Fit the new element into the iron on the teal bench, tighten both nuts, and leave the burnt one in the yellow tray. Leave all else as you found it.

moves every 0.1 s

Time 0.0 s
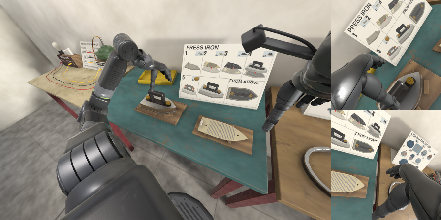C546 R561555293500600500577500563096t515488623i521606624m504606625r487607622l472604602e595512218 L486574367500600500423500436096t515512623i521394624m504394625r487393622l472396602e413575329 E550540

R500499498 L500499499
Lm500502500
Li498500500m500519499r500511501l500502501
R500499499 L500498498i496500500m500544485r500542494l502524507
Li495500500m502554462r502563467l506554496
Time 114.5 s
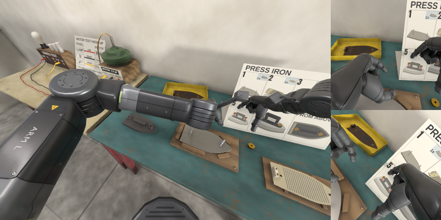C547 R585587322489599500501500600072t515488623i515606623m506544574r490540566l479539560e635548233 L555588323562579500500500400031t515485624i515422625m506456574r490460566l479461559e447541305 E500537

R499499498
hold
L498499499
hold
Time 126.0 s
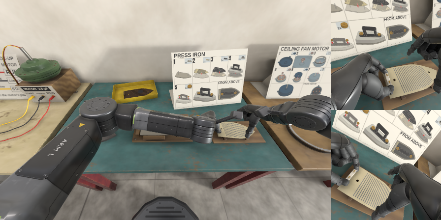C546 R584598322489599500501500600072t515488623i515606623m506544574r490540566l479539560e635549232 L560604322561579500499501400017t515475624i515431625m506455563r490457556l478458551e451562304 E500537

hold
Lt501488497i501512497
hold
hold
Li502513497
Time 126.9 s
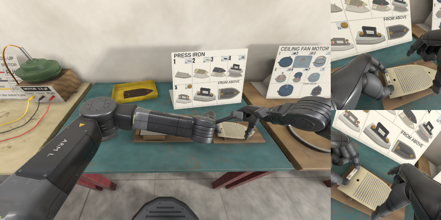C546 R584600322489599500501500600072t515488623i515606623m506544574r490540566l479539560e635549232 L560604322561579500499501400017t515475624i515431625m506455563r490457556l478458551e451562304 E500537

R499518498 Li501510498
R499520498500501501500 Lt501491498i501509498
R499519498
R499515498
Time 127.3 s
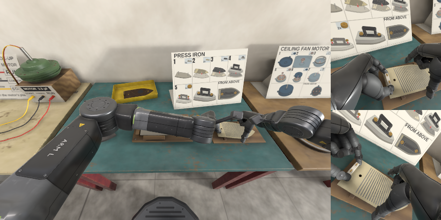C546 R584609321488599500502500600072t515488623i515606623m506544574r490540566l479539560e635550232 L560604322561579500499501400017t515475624i515431625m506455563r490457556l478458551e451562304 E500537

R499508498
Li501509498
hold
Rt500504501i500492502
Rt500510502i500486502
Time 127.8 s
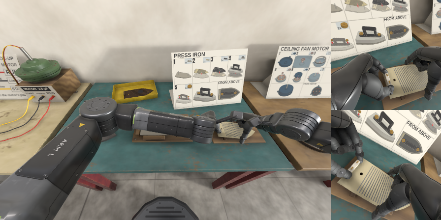C546 R584610321488599500502500600068t515490623i515601625m506544574r490540566l479539560e635551232 L560604322561579500499501400017t515475624i515431625m506455563r490457556l478458551e451562304 E500537

Rt500514501i500486501
Rt500512500i500501500
Rt500501500i501497501r500500499
Rt501501501i501489502m500500497r500500497l500500498
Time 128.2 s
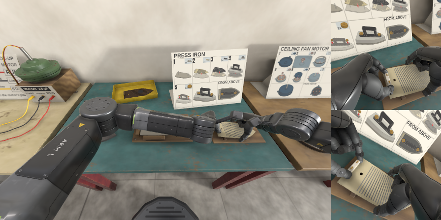C546 R584610321488599500502500600061t515495624i515598625m506544574r490540566l479539560e635551232 L560604322561579500499501400017t515475624i515431625m506455563r490457556l478458551e451562304 E500537

R499498500500501500500t501502502i500486502l501500497 L499498499
R499495499500501499500t500508502m500500497r500500497 L499496499500500498500
R499491499500500497500t500510502m500500497r500500497l501501497 L498493500500499496500
R498488499500500495500t500511502i501492501m500500497r500500497 L497492500500499495500
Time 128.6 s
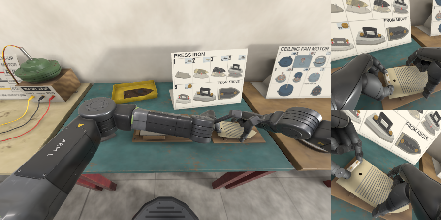C546 R584608321490600500503500600061t516494625i515595626m507544570r490540562l479540556e634551233 L560603322564577500499500400017t515475624i515431625m506455563r490457556l478458551e450563304 E500537

R498487499500500495500m500500497r500500497l500500498 L497492499500500495500
R498487499500500495500t499509502m500500497r500501497l500500498 L498492499500500495500
R498487499500500495500 L498492499500500496500
R498488499500500495500i500490501m500500497r500501497l500501498 L498493499500500496500
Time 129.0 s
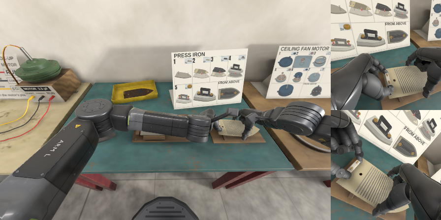C546 R584603321498600500503500600061t515494625i515595626m507544566r490541559l479540553e634550235 L559600322569573499499500400017t515475624i515431625m506455563r490457556l478458551e447564305 E500537

R498489499500500496500 L498494499500500496500
L499495499
R499497499t501509502m500501498r500501499l500501499 L499497500
hold
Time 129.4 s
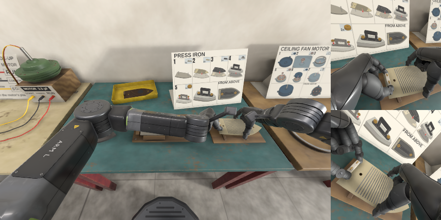C546 R584601321500600500503500600061t515494625i515595626m507545563r490542557l478541552e634550236 L559598322571571499499500400017t515475624i515431625m506455563r490457556l478458551e446565304 E500537

hold
L499499499
R498493499 L498493499
R497483500500499499500 L497483499500500499500t503492498i501508498
R488474501 L489475500e490485503
